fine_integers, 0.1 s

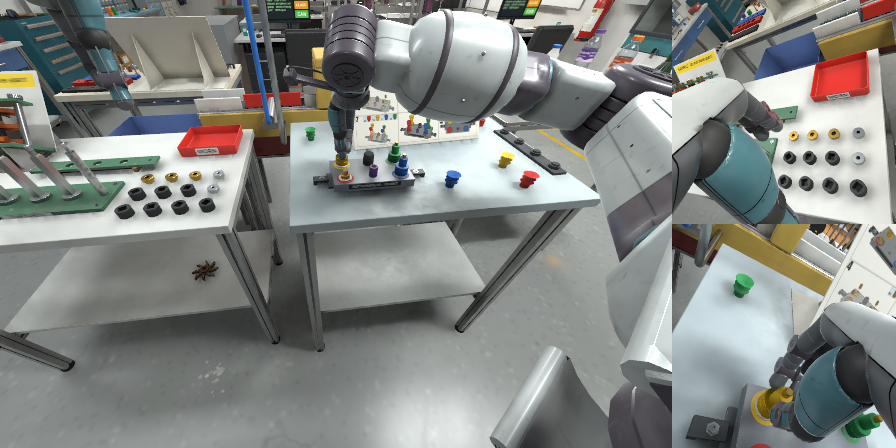R 674 -415 78, 0 0 -100, 70 -72 0, 11, tips 20 42 153, 34 75 155, 9 72 153. L 768 -45 265, 0 0 -100, -100 0 0, 119, tips 22 14 152, 30 -130 154, 6 -130 154. Base. Camera 240 -51 378, 55 -44 -71, -62 -78 0
67359,-41537,7781,29109,11795,-12,1118,1966,4174,15308,3363,7475,15475,883,7187,15324,76800,-4498,26507,22209,-22215,2,11900,2153,1355,15194,2991,-12966,15358,582,-13018,15446,0,0,0

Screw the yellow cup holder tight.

67433,-41579,7784,28144,13942,-8,1389,1962,3967,15256,3364,7771,15476,882,7587,15324,76805,-4511,26495,22204,-22222,2,11900,2153,1355,15194,2991,-12966,15357,582,-13018,15446,-2,6,2
